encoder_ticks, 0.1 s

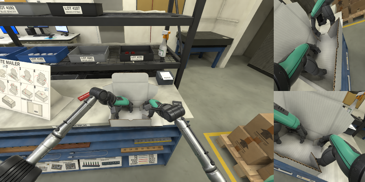R joints 4 17 -13 117 14 -62 33, 494 -124 230, 20 36 -91, 98 -11 17, 52, tips 15 13 124, 24 80 125, 6 80 125, -10 40 66, -21 39 60. L joints 42 19 -43 87 52 -69 -22, 514 2 217, 1 0 -100, -48 88 0, 70, tips 15 -5 125, 24 -88 125, 6 -91 125, -10 -40 66, -21 -39 59. Torso joints 322. Base. Head -8 36. Camera 108 -12 710, 77 -11 -63, -14 -99 1
2092,2239,1896,3380,2204,1345,2427,52,15,13,124,24,80,125,6,80,125,-10,40,66,-21,39,60,2521,2263,1554,3036,2638,1266,1801,70,15,-5,125,24,-88,125,6,-91,125,-10,-40,66,-21,-39,59,322,0,0,2048,1956,2458

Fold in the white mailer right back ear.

2045,2299,1968,3413,2306,1348,2399,53,15,13,124,24,81,125,6,82,125,-10,40,66,-21,39,60,2512,2263,1552,3024,2640,1276,1790,46,16,-23,124,24,-79,125,6,-82,124,-10,-40,63,-21,-39,57,321,0,0,2048,1956,2457
